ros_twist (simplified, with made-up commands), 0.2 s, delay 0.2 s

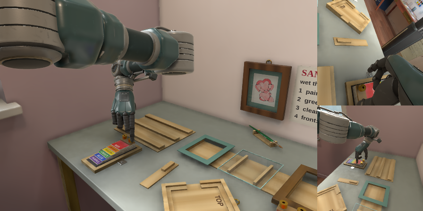R 455 -315 76, 0 2 -100, -99 12 0, 45, tips 14 8 126, 22 89 128, 5 47 103, -10 40 66, -21 39 60. Base. Camera -308 -279 449, 92 -17 -35, -19 -98 -4

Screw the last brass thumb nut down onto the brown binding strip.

twist: {linear: {x: 0.000, y: 0.000, z: 0.000}, angular: {x: 0.00, y: 0.00, z: 0.00}}
gripper: {position: 0.072}
thumb: {thumb_x: 0.000, thumb_y: 0.000, thumb_z: 0.000}
index: {index_x: -0.016, index_y: -0.001, index_z: 0.002}
middle: {middle_x: 0.002, middle_y: -0.004, middle_z: -0.008}
ring: {ring_x: 0.000, ring_y: 0.000, ring_z: 0.000}
little: {little_x: 0.000, little_y: 0.000, little_z: 0.000}
cmd_vel: {linear: {x: 0.000, y: 0.000}, angular: {z: 0.00}}
